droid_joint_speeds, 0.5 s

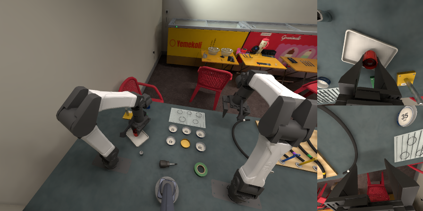R joints 0 22 78 77 90 3, 400 -296 122, 6 0 -100, 5 100 0, 75. L joints 22 -4 130 54 90 -2, 239 228 29, 0 -1 -100, 40 92 -1, 34. Camera -82 17 646, 67 15 -73, 22 -98 0

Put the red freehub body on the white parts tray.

[0.00, 0.00, 0.00, 0.00, 0.00, 0.00, 0.00, 0.01, 0.01, 0.01, -0.02, 0.00, 0.00, 0.26]
